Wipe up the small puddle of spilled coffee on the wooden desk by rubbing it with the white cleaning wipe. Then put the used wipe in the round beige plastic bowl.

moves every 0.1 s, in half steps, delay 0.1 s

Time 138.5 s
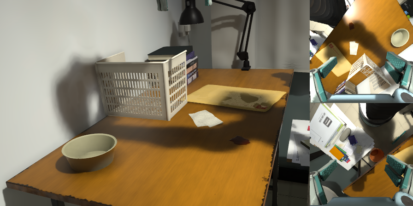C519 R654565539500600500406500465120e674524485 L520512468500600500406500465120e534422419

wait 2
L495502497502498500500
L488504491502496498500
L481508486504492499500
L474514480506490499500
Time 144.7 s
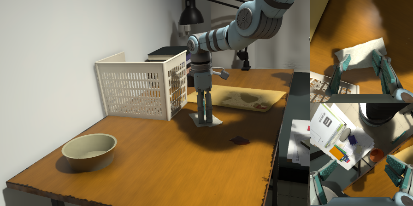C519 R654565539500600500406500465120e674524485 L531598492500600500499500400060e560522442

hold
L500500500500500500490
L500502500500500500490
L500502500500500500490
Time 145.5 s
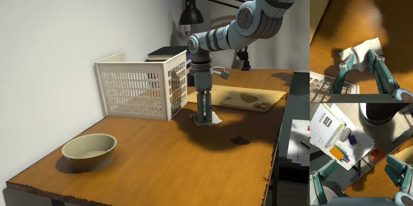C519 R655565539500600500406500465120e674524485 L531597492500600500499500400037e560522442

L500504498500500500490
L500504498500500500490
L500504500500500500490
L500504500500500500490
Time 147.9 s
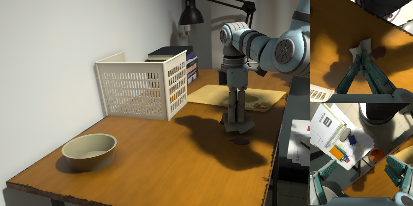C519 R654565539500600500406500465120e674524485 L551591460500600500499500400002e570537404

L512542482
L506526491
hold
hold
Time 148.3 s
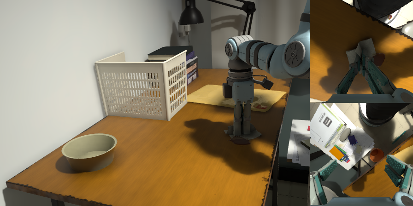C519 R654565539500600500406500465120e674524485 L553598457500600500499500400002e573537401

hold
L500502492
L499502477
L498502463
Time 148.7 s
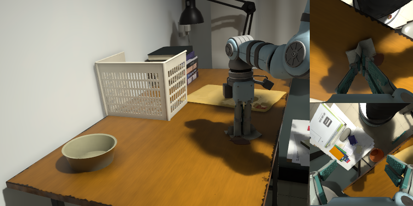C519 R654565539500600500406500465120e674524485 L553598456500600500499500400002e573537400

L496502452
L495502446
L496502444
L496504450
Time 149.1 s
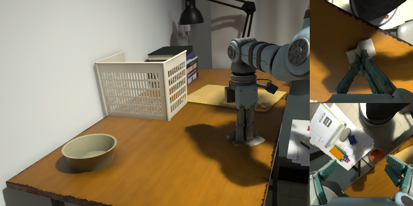C519 R654565539500600500406500465120e674524485 L552598446500600500499500400002e571535390

L497502454
L497502475
L497504505
L495502534
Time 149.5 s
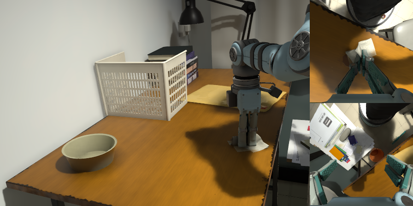C519 R655565539500600500406500465120e674524485 L552598439500600500499500400002e568532382

L496502548
L497502554
L498502555
L499502551
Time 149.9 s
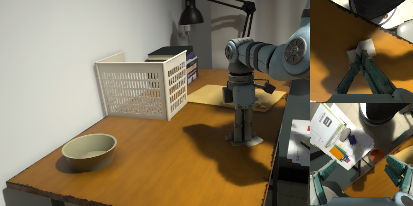C519 R654565539500600500406500465120e674524485 L551598449500600499499499400002e569535391

L499500545
L497502524
L495502493
L497500467
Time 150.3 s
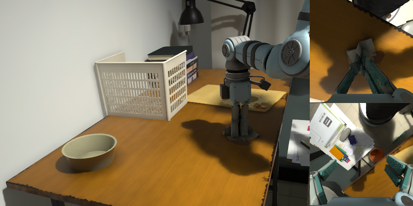C519 R655565539500600500406500465120e674524485 L551598456500600500499500400002e571537400

L496502452
L497502446
L497502446
L497502448
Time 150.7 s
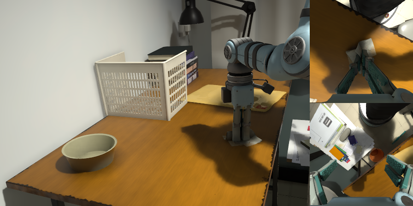C519 R654565539500600500406500465120e674524485 L550598446500600500499500400002e569535391

L496502454
L497502475
L496502507
L497504532
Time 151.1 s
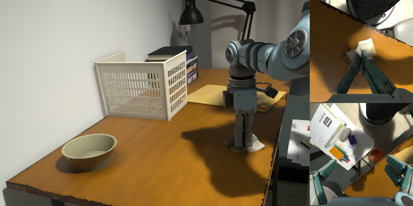C519 R654565539500600500406500465120e674524485 L550598439500600500499500400002e566531382

L498502547
L499502553
L497502554
L497502553
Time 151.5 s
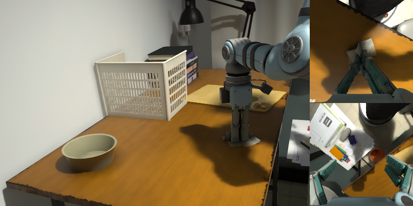C519 R655565539500600500406500465120e674524485 L549598449500600499499499400002e568534391

L496502546
hold
L498500491
L497502465
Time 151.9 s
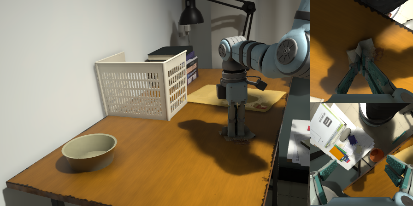C519 R655565539500600500406500465120e674524485 L549598456500600500499500400002e569536400

L496502452
L495502446
L497502446
L499502449
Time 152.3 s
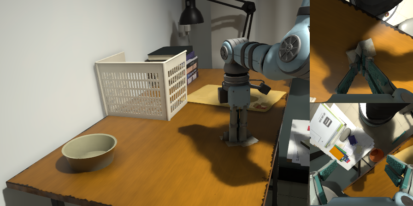C519 R654565539500600500406500465120e674524485 L548598446500600500499500400002e567534391

L497502454
hold
L497502505
L497502532
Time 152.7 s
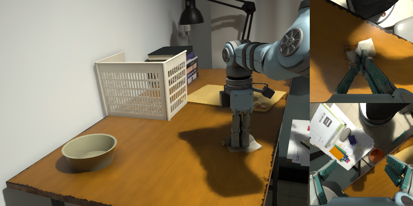C519 R654565539500600500406500465120e674524485 L547598439500600500499500400002e564531382

L496502546
L497502553
L497502553
L497502551
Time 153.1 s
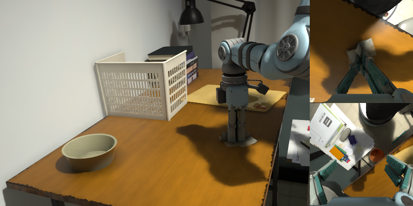C519 R655565539500600500406500465120e674524485 L547598447500600499499499400002e566534391

L499500545
L499500533
L499502516
hold
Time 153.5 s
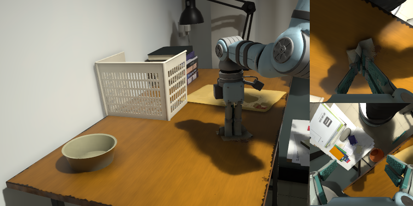C519 R654565539500600500406500465120e674524485 L547598457500600499499499400002e568536401

hold
hold
L500502492
L501504478
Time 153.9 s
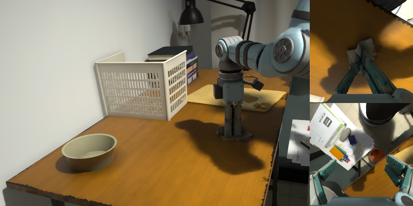C519 R655565539500600500406500465120e674524485 L546598457500600500499500400002e568536401

L502504462
L503504449
L503504446
L502506443
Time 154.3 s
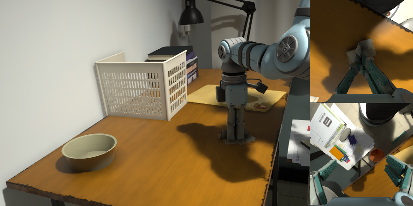C519 R655565539500600500406500465120e674524485 L547598449500600500499500400002e567535394

L501506447
L502506453
L502506474
L502506502
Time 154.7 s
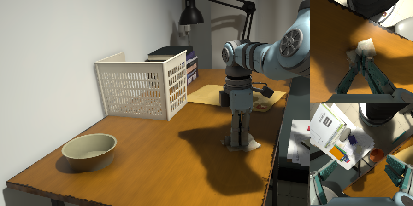C519 R655565539500600500406500465120e674524485 L548598440500600500499500400002e564531383

L502506529
L503506546
L503504554
L504504556
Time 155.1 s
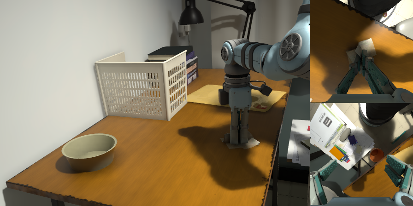C519 R655564539500600500406500465120e674524485 L548598446500600500499500400002e566533388

L503504552
L503504546
L503504525
L504504493
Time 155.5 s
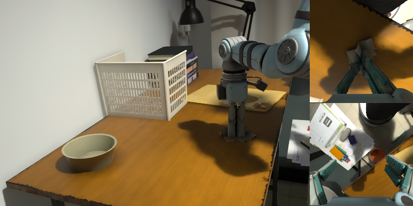C519 R655565539500600500406500465120e674524485 L549598456500600499499499400002e569536399

L503504466
L503504449
L502504445
L502506443
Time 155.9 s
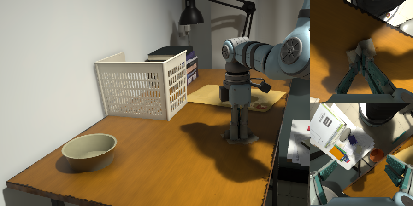C519 R655565539500600500406500465120e674524485 L549598451500600500499500400002e569535394

L501506447
L502506453
L502506472
L503506503
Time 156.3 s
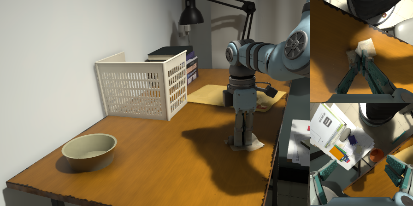C519 R655565539500600500406500465120e674524485 L550598440500600501499501400002e566532383

L504506529
L502506547
L503504554
L503504554
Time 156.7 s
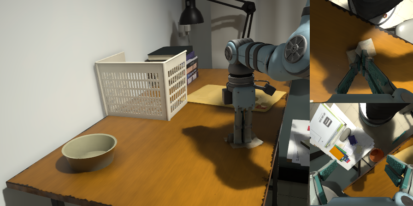C519 R655564539500600500406500465120e674524485 L550598446500600500499500400002e568534388

L504504550
L503504546
L503504525
L504504493
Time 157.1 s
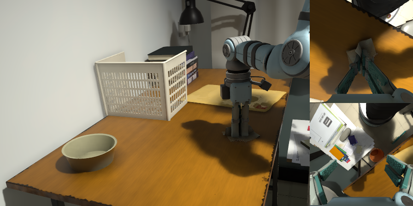C519 R655565539500600500406500465120e674524485 L551598456500600499499499400002e571537399

L503504466
L502504451
L502506445
L502506443
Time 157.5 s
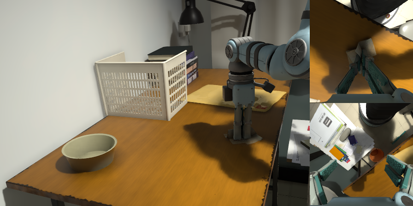C519 R655565539500600500406500465120e674524485 L552598449500600500499500400002e571536393

L502506445
L502506453
L507506469
L512506490
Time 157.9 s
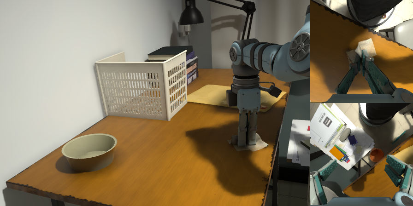C519 R655565539500600500406500465120e674524485 L552598440500600500499500400002e568533383

L518506510
L523506519
L522504523
L517504524
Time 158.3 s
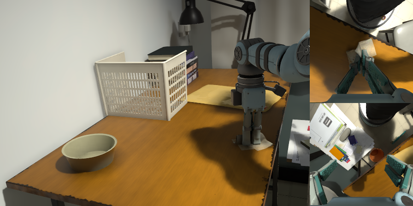C519 R654565539500600500406500465120e674524485 L555598441500600500499500400002e572534384

L512504521
L509504516
L506504511
hold
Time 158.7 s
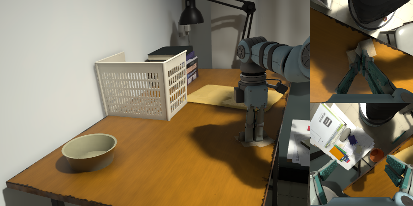C519 R655565539500600500406500465120e674524485 L558598445500600500499500400002e576536388

hold
hold
L496504501
L489504502
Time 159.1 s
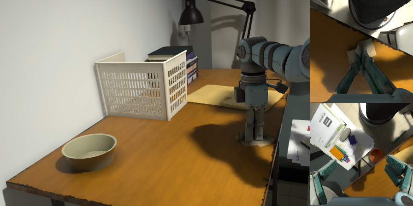C519 R655565539500600500406500465120e674524485 L558598446500600500499500400002e576536389

L479504502
L471502500
L467502501
L465502501
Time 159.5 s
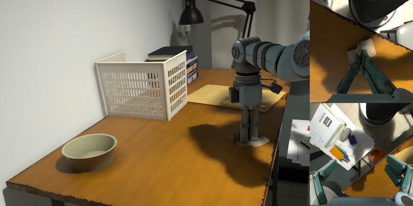C519 R655565539500600500406500465120e674524485 L554598446500600500499500400002e573536389

L465502501
L465502501
L465502501
L467502501
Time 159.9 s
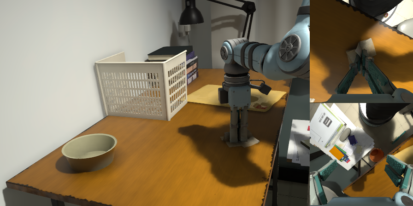C519 R655565539500600500406500465120e674524485 L547598447501600500499500400002e566534390

L469502500
L473502500
hold
L502502500
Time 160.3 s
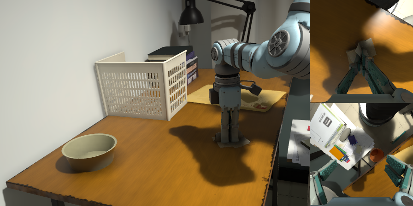C519 R654565539500600500406500465120e674524485 L542598447501600500499500400002e562532391

L516502499
L527502500
L533502499
L535502499
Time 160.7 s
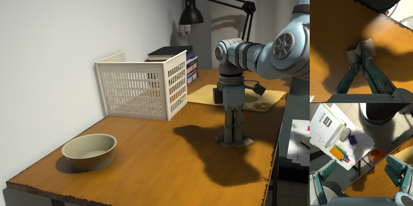C519 R654565539500600500406500465120e674524485 L545598447500600500499500400002e564533391

L535502501
L533502501
L533502501
L533502501
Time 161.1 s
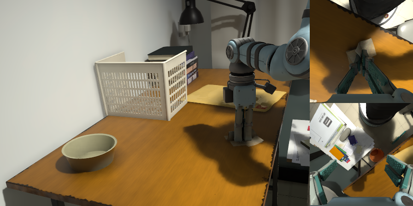C519 R654565539500600500406500465120e674524485 L552598447500600500499500400002e570535390

L531502500
L527502500
L515502499
L496502499
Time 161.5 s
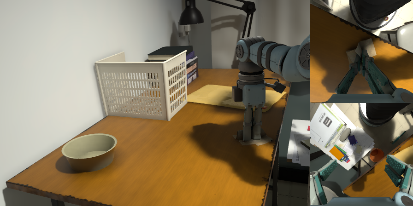C519 R654565539500600500406500465120e674524485 L557598448500600500499500400002e576537391

L482502500
L471502500
L467502499
L467502501
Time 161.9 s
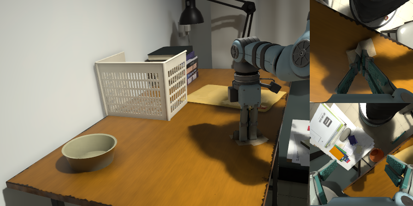C519 R655565539500600500406500465120e674524485 L554598448500600500499500400002e573536391

L467502501
L465502501
L465502499
L467502501
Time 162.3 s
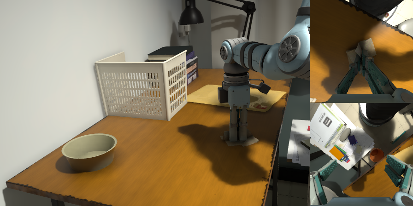C519 R655565539500600500406500465120e674524485 L547598448500600500499500400002e567534392

L469502502
L473502500
L482502500
L490502500
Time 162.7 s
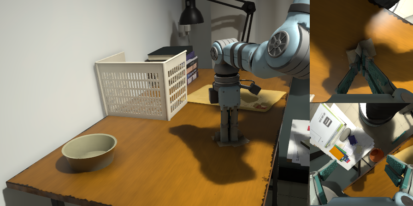C519 R655565539500600500406500465120e674524485 L542598448500600500499500400002e562533392

L496502499
hold
hold
L507502508
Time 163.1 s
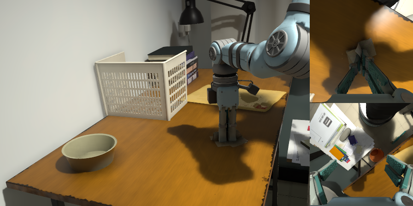C519 R655565539500600500406500465120e674524485 L541598448500600500499500400002e561532393

L520502521
L533502527
L540502525
L532502511
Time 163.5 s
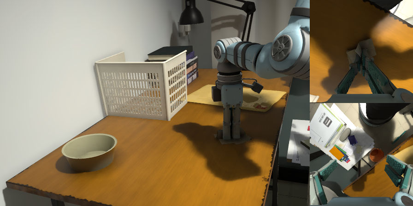C519 R654565539500600500406500465120e674524485 L545598452500600500499500400002e565534396

L518502492
L507502475
L501502465
L500502461
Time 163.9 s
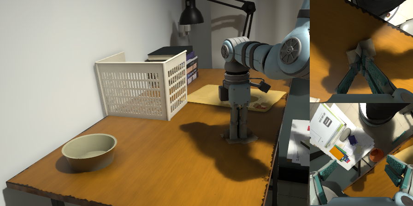C519 R655565539500600500406500465120e674524485 L549598451500600500499500400002e569535395

L502502460
L502502462
L503502466
hold
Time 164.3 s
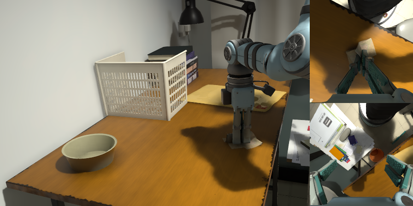C519 R654565539500600500406500465120e674524485 L549598443500600500499500400002e567533387

L501502504
L501502523
L503502533
L502502537
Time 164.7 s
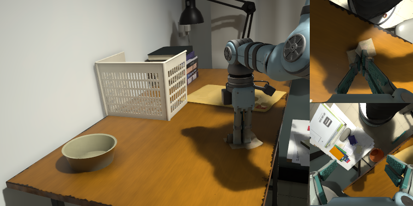C519 R654565539500600500406500465120e674524485 L550598444500600500499500400002e567533387

L502502539
L503502535
L503500533
L503500517
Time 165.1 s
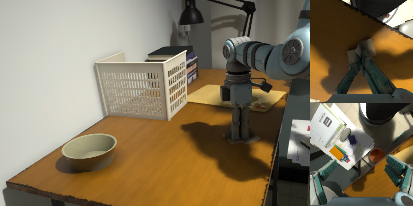C519 R655565539500600500406500465120e674524485 L550598452500600499499499400002e570536395

L503502495
L501502476
L501502465
L502502462
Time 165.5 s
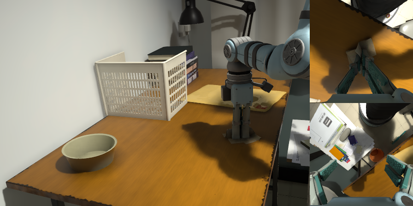C519 R654565539500600500406500465120e674524485 L551598450500600500499500400002e570536394

L501502459
L502502462
L501502465
L505502487
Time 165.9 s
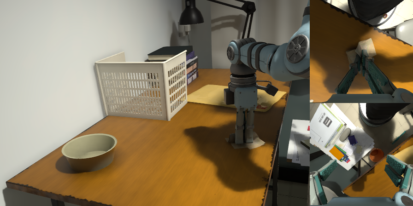C519 R654565539500600500406500465120e674524485 L551598443500600500499500400002e569534386

L511502515
L512502537
L504502548
L491502541
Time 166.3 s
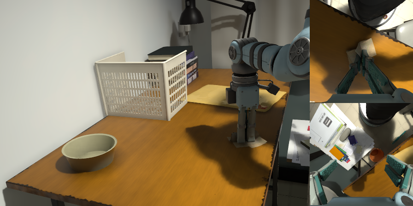C519 R654564539500600500406500465120e674524485 L553598446500600500499500400002e571535388

L478502526
L474502505
L475502484
L484502470
